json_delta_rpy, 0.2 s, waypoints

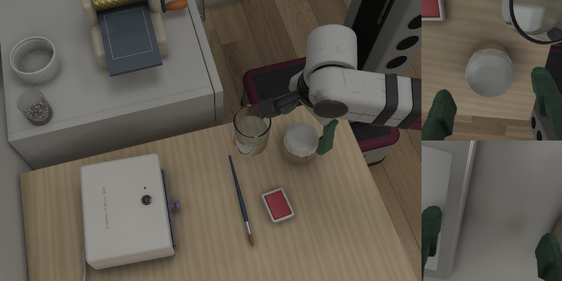R 561 -212 71, 0 0 -100, 0 100 0, 100. L 263 339 54, 0 0 -100, 36 -93 0, 82. Camera 502 670 800, -8 -42 -90, -97 25 -3

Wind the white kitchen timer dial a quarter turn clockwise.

{"right": {"position": {"x": 0.2, "y": 0.2, "z": -0.2}}, "left": {"position": {"x": 1.1, "y": 1.3, "z": -12.1}, "rotation": {"roll": 0.1, "pitch": 0.0, "yaw": -0.2}}}
